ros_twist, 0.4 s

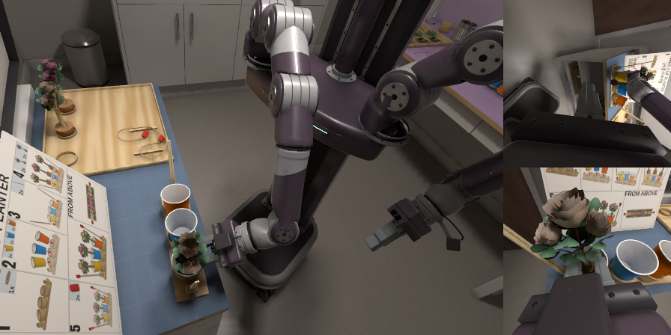R 541 28 112, 70 -56 -45, -52 -83 21, 26. L 246 327 180, 64 -31 -70, 45 -59 67, 0. Base. Camera 729 242 762, -58 -34 -75, -64 76 15

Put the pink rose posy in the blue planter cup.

right_twist: {linear: {x: -0.078, y: 0.052, z: 0.064}, angular: {x: 0.00, y: 0.00, z: 0.00}}
right_gripper: {position: 0.026}
left_twist: {linear: {x: 0.000, y: 0.000, z: 0.000}, angular: {x: 0.00, y: 0.00, z: 0.00}}
left_gripper: {position: 0.000}
cmd_vel: {linear: {x: 0.000, y: 0.000}, angular: {z: 0.000}}
